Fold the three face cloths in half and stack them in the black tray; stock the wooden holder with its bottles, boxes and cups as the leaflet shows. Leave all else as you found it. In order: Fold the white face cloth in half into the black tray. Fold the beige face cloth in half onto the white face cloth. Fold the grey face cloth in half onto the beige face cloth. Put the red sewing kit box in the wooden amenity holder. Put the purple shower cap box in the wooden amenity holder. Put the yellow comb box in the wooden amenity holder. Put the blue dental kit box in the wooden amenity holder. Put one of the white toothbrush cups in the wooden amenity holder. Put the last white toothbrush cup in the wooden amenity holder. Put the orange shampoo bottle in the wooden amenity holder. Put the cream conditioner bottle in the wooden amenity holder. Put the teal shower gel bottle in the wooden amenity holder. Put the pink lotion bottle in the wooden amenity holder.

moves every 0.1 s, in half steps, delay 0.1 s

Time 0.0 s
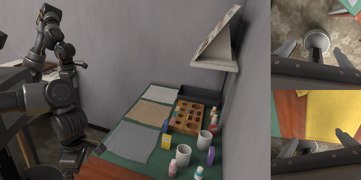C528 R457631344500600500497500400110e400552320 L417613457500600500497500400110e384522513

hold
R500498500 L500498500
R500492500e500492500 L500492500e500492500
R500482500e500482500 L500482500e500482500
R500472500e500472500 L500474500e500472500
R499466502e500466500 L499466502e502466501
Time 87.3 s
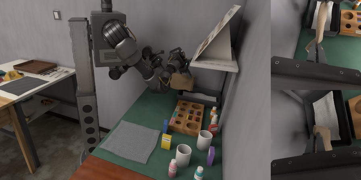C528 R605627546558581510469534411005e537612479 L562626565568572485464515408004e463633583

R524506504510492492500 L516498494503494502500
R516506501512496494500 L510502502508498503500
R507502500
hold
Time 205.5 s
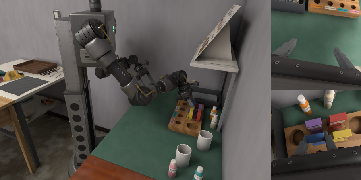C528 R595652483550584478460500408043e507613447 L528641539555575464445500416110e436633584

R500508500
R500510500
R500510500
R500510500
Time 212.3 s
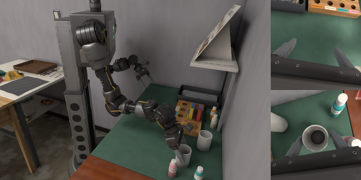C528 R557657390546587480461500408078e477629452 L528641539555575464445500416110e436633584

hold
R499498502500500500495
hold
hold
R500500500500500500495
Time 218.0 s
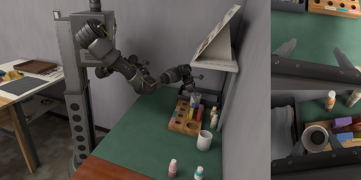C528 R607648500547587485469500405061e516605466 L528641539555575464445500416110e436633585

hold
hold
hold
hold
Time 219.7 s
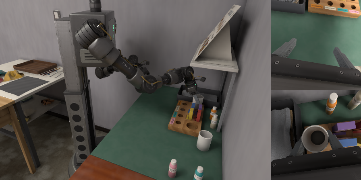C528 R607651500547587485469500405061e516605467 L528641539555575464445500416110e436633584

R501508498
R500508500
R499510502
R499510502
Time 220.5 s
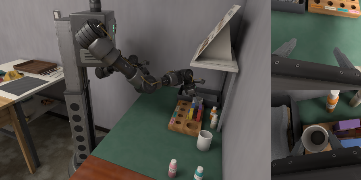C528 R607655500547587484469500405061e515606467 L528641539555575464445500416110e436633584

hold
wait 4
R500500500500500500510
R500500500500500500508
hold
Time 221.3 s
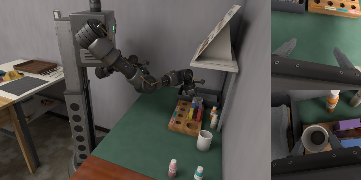C528 R607655500547587485469500405071e515606467 L528641539555575464445500416110e436633584

hold
hold
R497494500
R493486503
R488478504
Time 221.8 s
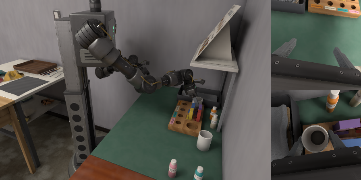C528 R607654500547587485469500405069e515606467 L528641539555575464445500416110e436633584

R482470505
R479464505
R478460507
R481468506
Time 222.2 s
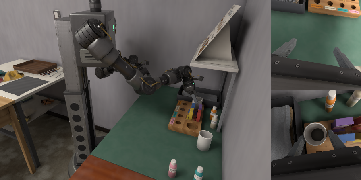C528 R603648501548587485469500405069e514607465 L528641539555575464445500416110e436633584

R490484503
hold
hold
hold
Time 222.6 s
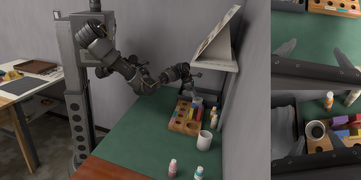C528 R601645502547587485469500405069e514608464 L528641539555575464445500416110e436633584

R486488485499502494500
R471478468498506489500
R467482450497506490500
R474490440498504496503
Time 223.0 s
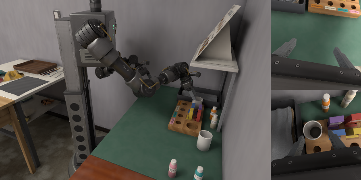C528 R597641496552584482466501406069e512610456 L528641539555575464445500416110e436633584

R477498432498502499500
R477500428
R477498425498502499500
R476498422
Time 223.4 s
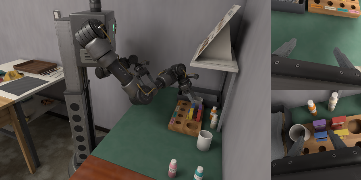C528 R593641484552583481466500406072e506614444 L528641539555575464445500416110e436633584

R478500423500502500500
R482502421502504501504
R487502420
R490502420500504503500
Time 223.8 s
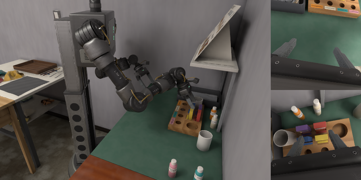C528 R588641466551584481464501407076e498618436 L528641539555575464445500416110e436633584

R493502417
R493502417499504502504
R494502415499506502500
R494502418500504503500
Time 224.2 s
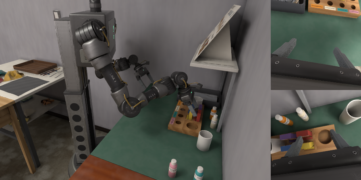C528 R587641448550584479461500408080e492621433 L528641539555575464445500416110e436633584

R494504418500502503500
R495504421500502503505
R495506421500502503500
R495508421500500503503
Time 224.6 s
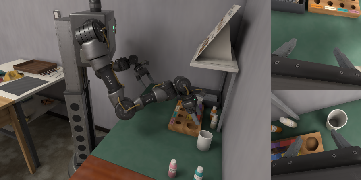C528 R586642431547586480460501408085e488623435 L528641539555575464445500416110e436633584

R494512422500500503500
R496512426
R498506454
R498502482
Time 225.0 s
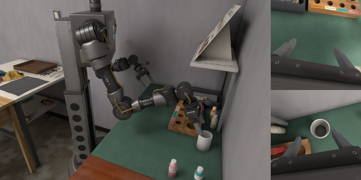C528 R585644418546586481460501408088e487624437 L528641539555575464445500416110e436633584

hold
hold
hold
hold
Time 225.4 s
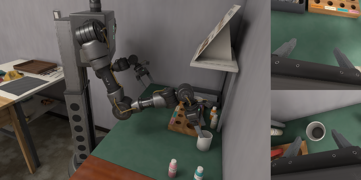C528 R585644417546586480460500408088e487624437 L528641539555575464445500416110e436633584

R507510497502500501497
R512522496502500501495
R515530496500500500500
R513532495498500499497
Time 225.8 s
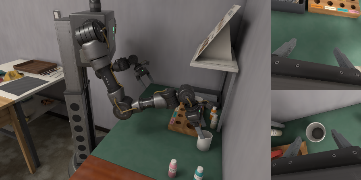C528 R587648417546587481460501408083e488624438 L528641539555575464445500416110e436633584

R512530494
R512528494500500500500
R513528495
R512528496
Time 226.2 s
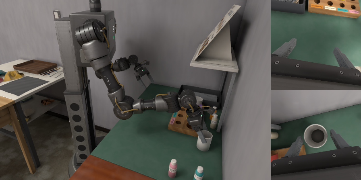C528 R589654415546587480460500408080e489623438 L528641539555575464445500416110e436633584

R507518497
R503506500500500500497
hold
R500498500500500500495
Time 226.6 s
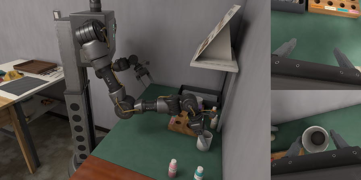C528 R590657415546587480460500408078e490623438 L528641539555575464445500416110e436633584

R500500500500500500495
R500500500
R500500500500500500495
hold
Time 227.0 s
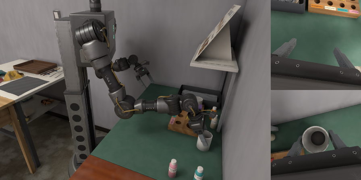C528 R590657415546587480460500408067e490623438 L528641539555575464445500416110e436633584

R500500500500500500495
hold
R500500500500500500495
hold
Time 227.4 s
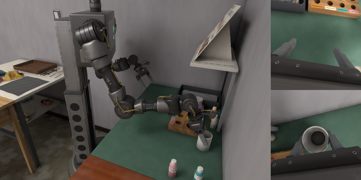C528 R590657415546587480460500408061e490623438 L528641539555575464445500416110e436633584

hold
hold
R499500502500500500495
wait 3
R500474500
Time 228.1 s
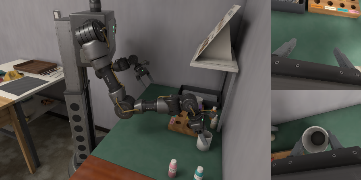C528 R590657415546587480460500408061e489623438 L528641539555575464445500416110e436633584

R499452502
R500446503
R497460508
R497476518
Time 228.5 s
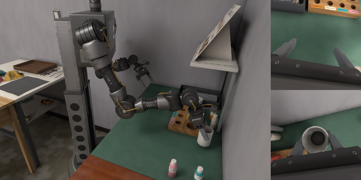C528 R590648416546587480460500408061e491622437 L528641539555575464445500416110e436633584

R495486531
R493492549
R489494561
R489496568
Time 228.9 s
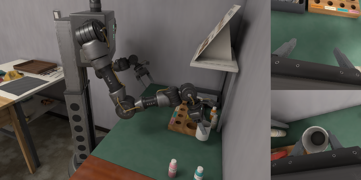C528 R588646427546587480460500408061e490623436 L528641539555575464445500416110e436633584

R490498566
R492500560
R492502553
R493504549
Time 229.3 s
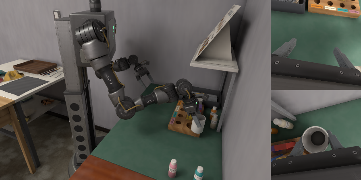C528 R587646439546587480460500408061e489623435 L528641539555575464445500416110e436633584

R494506547
R494510547
R493512541
R494508525
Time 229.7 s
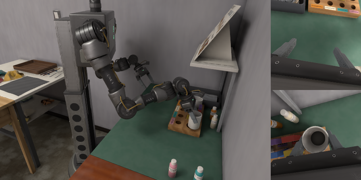C528 R585648447546587480460500408061e490622435 L528641539555575464445500416110e436633584

hold
hold
R500500500
hold
hold
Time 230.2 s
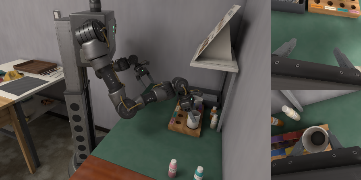C528 R585648448546587480460500408061e490622435 L528641539555575464445500416110e436633584

R500502500
R500504500
R499504502
R499504502
R500504500
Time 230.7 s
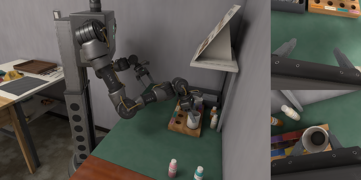C528 R585649448546587480460500408061e489623435 L528641539555575464445500416110e436633584

R500504500
R500506500
R500506500
R500508500
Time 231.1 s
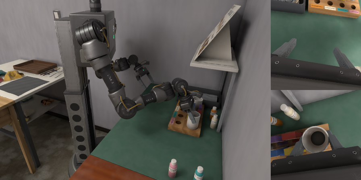C528 R585650448546587480460500408061e489623435 L528641539555575464445500416110e436633584

R500508500
R500508500
R500508500
R499508502
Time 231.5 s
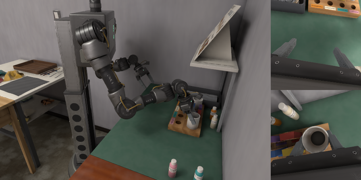C528 R585652448546587480460500408061e489623436 L528641539555575464445500416110e436633584

R499508502
R500510500
R500510500
R500512500
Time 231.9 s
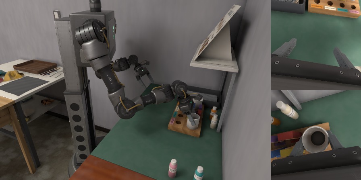C528 R585654448546587480460500408061e488623436 L528641539555575464445500416110e436633584

R500508500
R500504500
R500500500
hold
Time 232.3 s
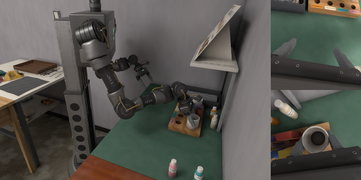C528 R585655448546587480460500408061e488623436 L528641539555575464445500416110e436633584

hold
hold
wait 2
R500500500500500500510
R500500500500500500507
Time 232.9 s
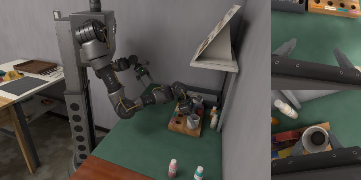C528 R585655448546587480460500408062e488624436 L528641539555575464445500416110e436633584

hold
hold
R497496500
R493488503
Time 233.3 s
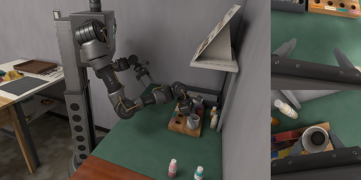C528 R585655448546587480460500408068e488624436 L528641539555575464445500416110e436633584

R488480506
R485472507
R481464506
R479458509
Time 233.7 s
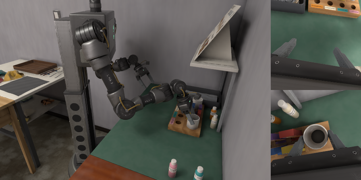C528 R583650449546587480460500408068e487623434 L528641539555575464445500416110e436633584

R481464509
R489480505
hold
hold
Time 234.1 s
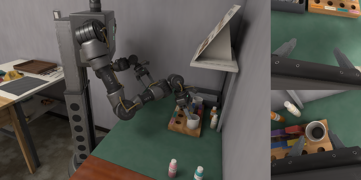C528 R580644450546587480460500408068e488623432 L528641539555575464445500416110e436633584

R509490511498496496496
R518480523495494489500
R528480530497492490495
R531492532498494496497
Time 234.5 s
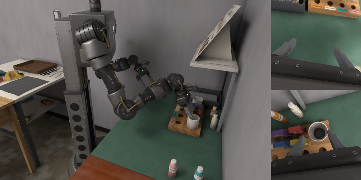C528 R582642453550584480463500407063e490621431 L528641539555575464445500416110e436633584

R538496536500494497500
R540498538500494497500
R545498537500494497500
R550498537500494497497
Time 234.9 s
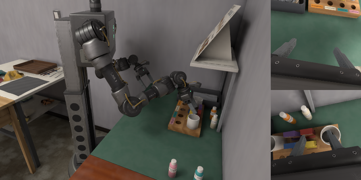C528 R591641461553583482467500406061e497619436 L528641539555575464445500416110e436633585

R552498537500494497500
R554498538498494496500
R555498536498494496500
R555498533500492497495
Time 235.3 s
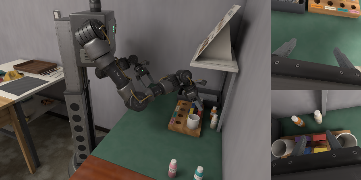C528 R603641469555581483471499404058e505615444 L528641539555575464445500416110e436633585

R556502535502492501500
R559506531503492507497
R560512530503490510500
R559514527503490507500
